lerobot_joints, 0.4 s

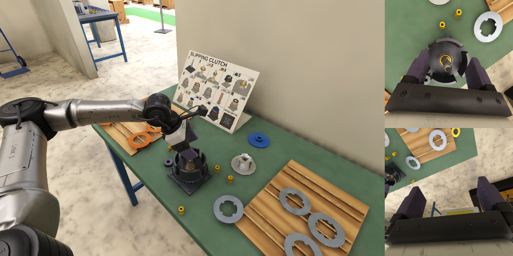R joints 129 7 -104 66 -52 99 -123, 534 1 436, 0 0 -100, 0 -100 0, 94. L joints 96 95 -96 122 -88 58 -5, 422 442 162, 45 -28 -85, -52 -85 0, 68. Torso joints 305. Base. Camera 204 72 613, 39 65 -65, 86 -52 0
{"right_j1.pos": 128.5, "right_j2.pos": 7.4, "right_j3.pos": -103.9, "right_j4.pos": 65.9, "right_j5.pos": -52.0, "right_j6.pos": 98.7, "right_j7.pos": -123.2, "right_grip.pos": 100, "left_j1.pos": 96.1, "left_j2.pos": 94.9, "left_j3.pos": -96.5, "left_j4.pos": 121.9, "left_j5.pos": -87.8, "left_j6.pos": 58.0, "left_j7.pos": -5.4, "left_grip.pos": 73, "t1.pos": 305.2, "forward.pos": 0.0, "left.pos": 0.0, "turn_left.pos": 0.0}

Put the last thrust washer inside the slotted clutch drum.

{"right_j1.pos": 128.5, "right_j2.pos": 7.3, "right_j3.pos": -103.9, "right_j4.pos": 65.8, "right_j5.pos": -52.0, "right_j6.pos": 98.7, "right_j7.pos": -123.3, "right_grip.pos": 100, "left_j1.pos": 96.0, "left_j2.pos": 91.1, "left_j3.pos": -94.2, "left_j4.pos": 123.9, "left_j5.pos": -88.7, "left_j6.pos": 59.1, "left_j7.pos": -1.6, "left_grip.pos": 66, "t1.pos": 305.2, "forward.pos": 0.0, "left.pos": 0.0, "turn_left.pos": 0.0}
